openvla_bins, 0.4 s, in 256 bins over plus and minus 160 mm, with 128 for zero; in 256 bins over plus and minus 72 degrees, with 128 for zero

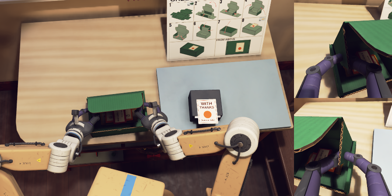R -15 28 1333, -37 -46 81, 93 -23 29, 0, tips 0 -6 145, 0 8 144. L -214 48 1322, 19 -52 83, 98 5 -20, 0, tips 0 8 145, 0 -7 145. Base. Camera 1389, 1 -37 -93

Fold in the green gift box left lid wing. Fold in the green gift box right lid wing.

131 146 145 127 116 120 0 128 128 128 128 128 129 127 146 145 129 140 135 0 128 128 128 128 127 129 128 128 128
